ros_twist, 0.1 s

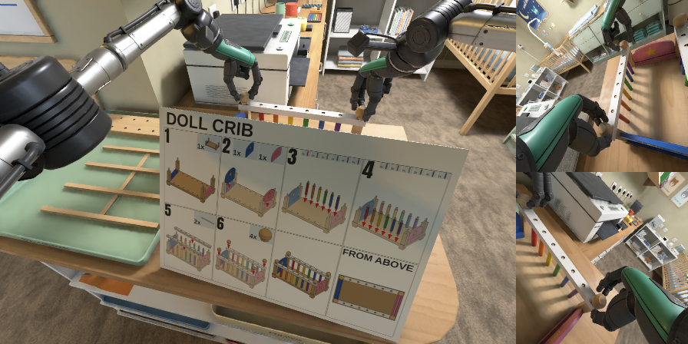R 691 -112 156, -1 0 -100, 97 25 -1, 32, tips 15 23 125, 24 70 126, 7 70 125, -10 40 66, -21 39 59. L 722 174 160, 1 0 -100, -53 85 -1, 20, tips 15 -29 124, 24 -64 125, 6 -66 125, -10 -43 56, -22 -42 51. Base. Head 11 34. Camera 171 17 454, 68 16 -71, 19 -98 -4

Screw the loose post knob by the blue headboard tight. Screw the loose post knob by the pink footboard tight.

right_twist: {linear: {x: 0.000, y: 0.000, z: 0.000}, angular: {x: 0.00, y: 0.00, z: -0.04}}
right_gripper: {position: 0.016}
right_thumb: {thumb_x: 0.000, thumb_y: 0.000, thumb_z: 0.000}
right_index: {index_x: 0.000, index_y: 0.000, index_z: 0.000}
right_middle: {middle_x: 0.000, middle_y: 0.000, middle_z: 0.000}
right_ring: {ring_x: 0.000, ring_y: 0.000, ring_z: 0.000}
right_little: {little_x: 0.000, little_y: 0.000, little_z: 0.000}
left_twist: {linear: {x: 0.000, y: 0.000, z: 0.000}, angular: {x: 0.00, y: 0.00, z: 0.00}}
left_gripper: {position: 0.005}
left_thumb: {thumb_x: 0.000, thumb_y: 0.000, thumb_z: 0.000}
left_index: {index_x: 0.000, index_y: 0.000, index_z: 0.000}
left_middle: {middle_x: 0.000, middle_y: 0.000, middle_z: 0.000}
left_ring: {ring_x: 0.000, ring_y: 0.000, ring_z: 0.000}
left_little: {little_x: 0.000, little_y: 0.000, little_z: 0.000}
cmd_vel: {linear: {x: 0.000, y: 0.000}, angular: {z: 0.00}}
head: {pan: 0.00, tilt: 0.00}
